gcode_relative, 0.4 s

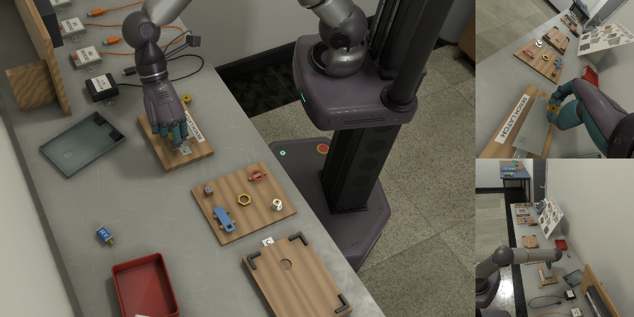R 490 216 62, 0 -1 -100, -29 96 0, 16, tips 15 31 124, 23 61 125, 6 63 124, -10 43 56, -22 42 51. Base. Camera 526 983 1013, -14 -58 -80, -99 16 6

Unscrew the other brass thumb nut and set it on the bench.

G91 G1 X-0.2 Y-0.4 Z-0.6 A-0.2 B-0.2 C45.9 S1.8
